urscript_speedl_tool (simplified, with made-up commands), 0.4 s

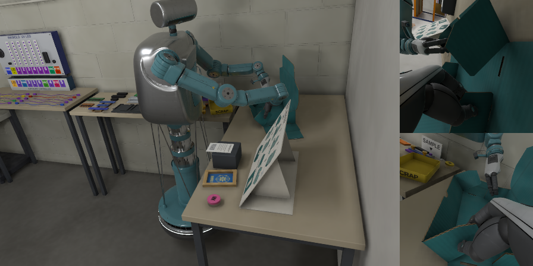R 262 752 1516, -35 93 9, 25 0 97, 0, tips 11 38 123, 20 47 123, 1 54 126. L 363 764 1754, 54 82 -17, 23 5 97, 0, tips 17 -39 124, 21 -51 125, 5 -51 124. Base. Camera 811, -6 47 88, 99 12 0

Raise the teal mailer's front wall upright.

right: speedl(in_tool([-0.037, -0.001, 0.001, -0.03, -0.25, -0.22]), a=5)
right: rq_move(255)
right: set_thumb([0.000, 0.000, 0.000])
right: set_index([0.000, 0.000, 0.000])
right: set_middle([0.000, 0.000, 0.000])
left: speedl(in_tool([0.000, 0.000, 0.000, 0.00, 0.00, 0.00]), a=5)
left: rq_move(255)
left: set_thumb([-0.002, 0.000, 0.000])
left: set_index([0.000, 0.000, 0.000])
left: set_middle([0.000, 0.000, 0.000])
set_base([0.000, 0.000, 0.000])
